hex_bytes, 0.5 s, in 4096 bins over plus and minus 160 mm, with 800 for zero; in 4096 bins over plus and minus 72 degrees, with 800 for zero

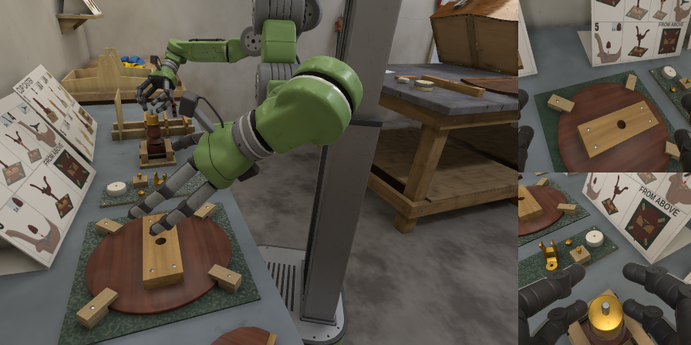R -349 286 973, -23 58 -78, -96 0 28, 31, tips 18 -24 147, 18 24 147, -18 24 147, -18 -24 147. L -126 232 389, -77 58 25, 15 -21 97, 126, tips 18 74 147, 18 -74 147, -18 -74 147, -18 74 147. Base. Camera 484, 2 48 88, 100 -4 0

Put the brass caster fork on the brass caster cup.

93C73381380B7AA6E19FF80079B80080086D7FE8008638018007987FD800800800800800800000800800800800800800800800800800800800800800800
